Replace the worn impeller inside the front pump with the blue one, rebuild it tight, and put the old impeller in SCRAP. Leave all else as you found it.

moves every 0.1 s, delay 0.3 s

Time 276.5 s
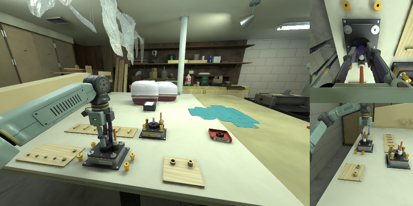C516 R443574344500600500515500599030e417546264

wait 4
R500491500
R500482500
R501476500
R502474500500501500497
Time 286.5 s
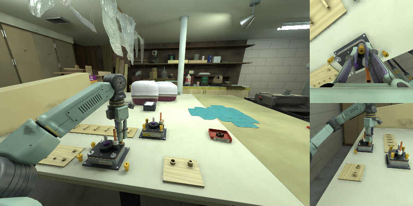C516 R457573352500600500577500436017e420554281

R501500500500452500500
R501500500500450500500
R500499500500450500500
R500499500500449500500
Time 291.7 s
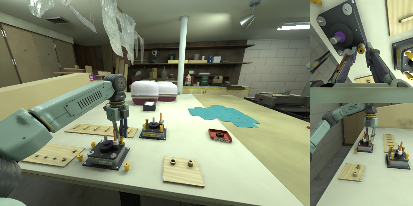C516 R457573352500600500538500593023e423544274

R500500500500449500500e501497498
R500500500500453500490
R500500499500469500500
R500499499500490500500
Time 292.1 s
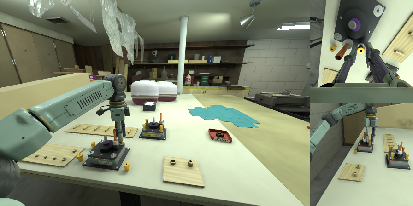C516 R457574352500600500464500593023e423543274

R500500499500519500500
R500500500500541500500
R500500500500550500500e492520511
R500500500500551500494
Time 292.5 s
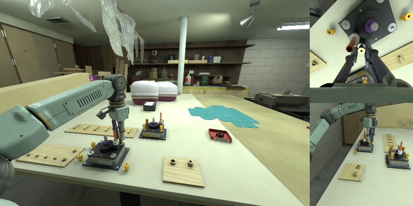C516 R457574352500600500426500568018e424541272

R499500500500551500500
R499500500500550499500
R499500500500550499500
R500500500500550500500e498509506
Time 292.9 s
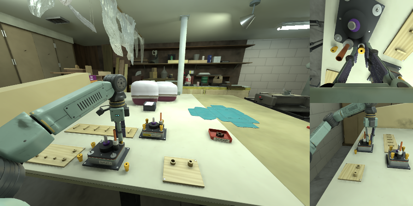C516 R457574352500600500487500599018e421548276

R500500500500551500500e500503502
R499500500500551500500e500501500
R499500500500551500500e500500500
R499500500500551500500e500499499
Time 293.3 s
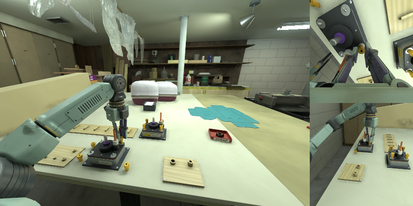C516 R457574352500600500559500580017e420553280

R499500500500552500500e500499499
R499500500500551500500e500500500
R499500500500551500500e500500500
R499500500500548500500e500500500
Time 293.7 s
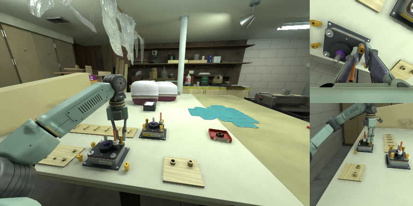C516 R457574352500600500599500516017e420553280

R499500500500530500500
hold
hold
hold
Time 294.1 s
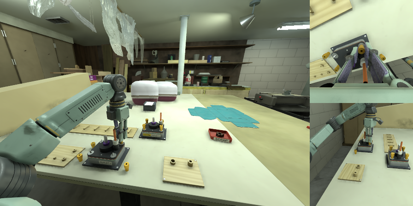C516 R457574352500600500582500443017e420554280

R499500500500498500510
R499500500500494500506
R499500500500477500500
R500500500500459500500
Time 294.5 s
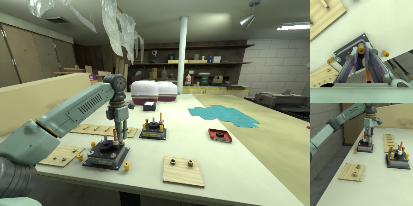C516 R457574352500600500577500436017e420554280

R501499500500451500500
R501499500500450500500
R500500501500450500500
R500500500500450500500
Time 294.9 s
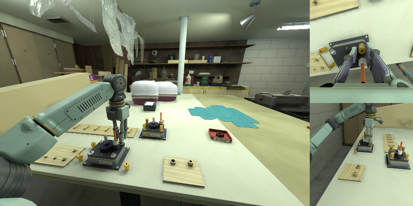C516 R457574352500600500597500474024e420551279

R500500500500450500500e502494496
R500500500500450500500e498503501
R500500500500449500500e499502501
R500500500500449500500e500500500
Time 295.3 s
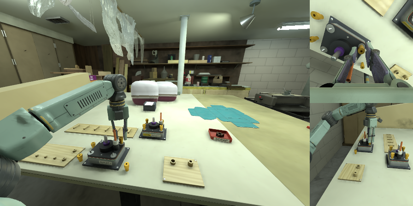C516 R457573352500600500588500548024e423544274

R500500500500449500500e500499499
R500500500500451500500e499502501
R500500500500450500500e501499499
R500500500500449500500e501498499
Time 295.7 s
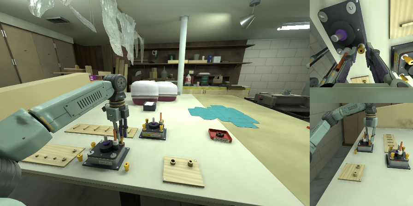C516 R457574352500600500529500596024e423544275

R500500500500450500500e501497498
R500500500500452500490
R500500499500469500500
R500499499500491500500
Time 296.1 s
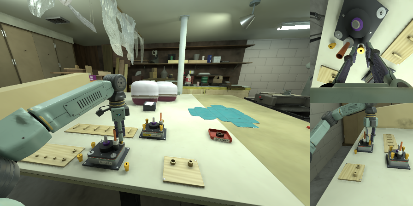C516 R457573352500600500455500589024e423544274

R500500499500518500500
R500500500500541500500e493516509
R500500500500549500500
R500500500500551500494
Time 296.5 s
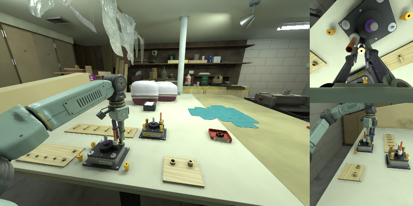C516 R457574352500600500430500571018e424541272

R499500500500552500500
R499500500500551500500
R499500500500551500500
R500500500500552500500
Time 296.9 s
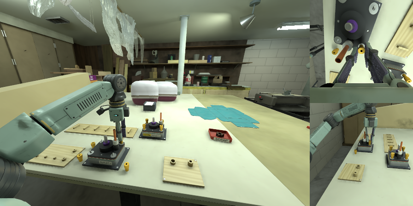C516 R457574352500600500495500600018e421547276

R499500500500551500500e499505503
R499500500500551500500e500499499
R499500500500551500500e500498499
R499500500500551500500e500499500
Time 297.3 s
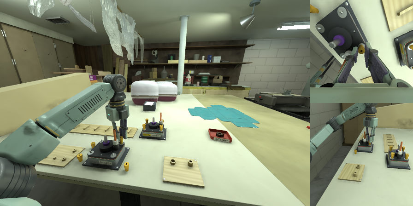C516 R457574352500600500567500574017e420554280

R499500500500551500500e500500500
R499500500500551500500e500500500
R499500500500551500500e500499500
R499500500500548500500e500499500
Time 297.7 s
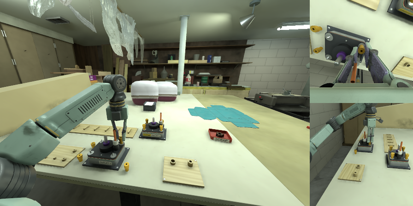C516 R457574352500600500600500506017e420554280

R499500500500530500500
hold
hold
hold
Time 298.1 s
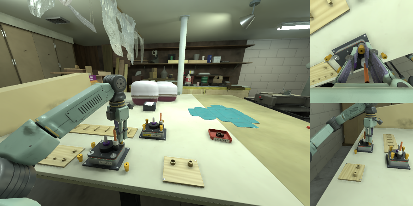C516 R457574352500600500579500439017e420554280

R499500500500499500510
R499500500500494500506
R500500500500476500500
R501500500499459500500
R501500500500451500500
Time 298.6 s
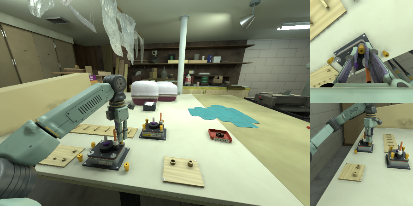C516 R457574352500600500577500436018e420554280

R500500500500449500500
R500500500500451500500
R500499501500451500500
R500499500500450500500e502495496
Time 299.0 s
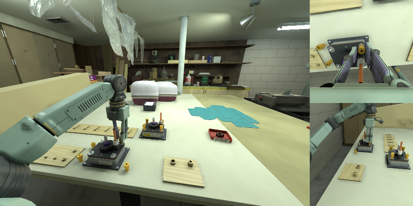C516 R457574352500600500599500484024e421549277

R500500500500450500500e498504501
R500501500500451500500e499501500
R500500500500450500500e500500500
R500500500500450500500e501499499
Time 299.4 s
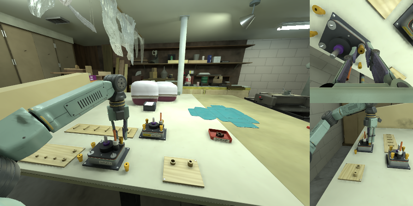C516 R457574352500600500582500557024e423544274

R500500500500449500500e499503501
R500500500500449500500e500499499
R500500500500449500500e503493496
R500500500500449500500e502495498
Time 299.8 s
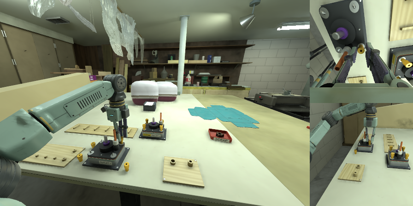C516 R457574352500600500521500598024e423544274

R500500500500452500490
R500500499500470500500
R500499498500490500500
R499499500500518500500e496509505
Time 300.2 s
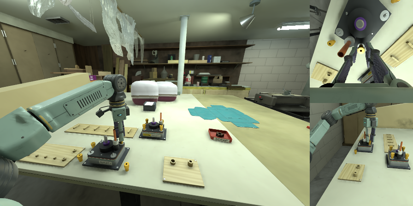C516 R457574352500600500446500584024e423543274

R499499500500541500500
R500499500500550500494
R499499500500552500500
R499499500500551500500
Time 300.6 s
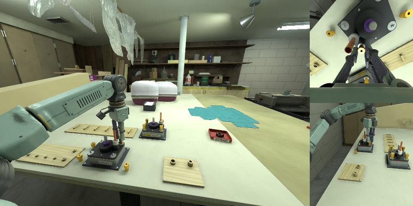C516 R457574351500600500434500575018e423542273

R499499500500552500500e495519511
R499499500500550500500
R499499500500550500500e498508505
R499499500500551500500e500502501
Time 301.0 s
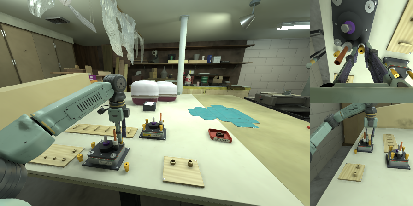C516 R457574351500600500506500600018e421549277

R499499500500552500500e500500500
R499499500500551500500e500499499
R499499500500552500500e500499499
R499499500500552500500e500499499
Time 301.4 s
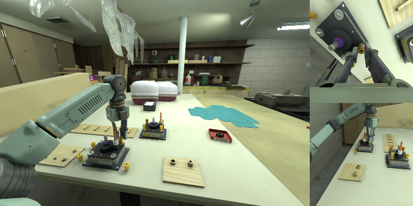C516 R457574352500600500574500567018e420554280

R499499500500551500500e500499499
R499499500500551500500e501498500
R499499500500547500500e500500500
R499499500500529500500
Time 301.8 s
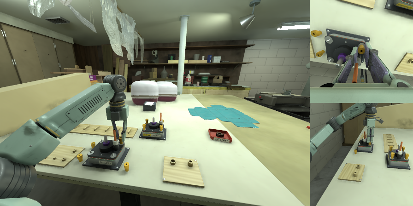C516 R457574352500600500600500496018e420554280

R499499500500510500500
hold
R499499500500500500500
hold
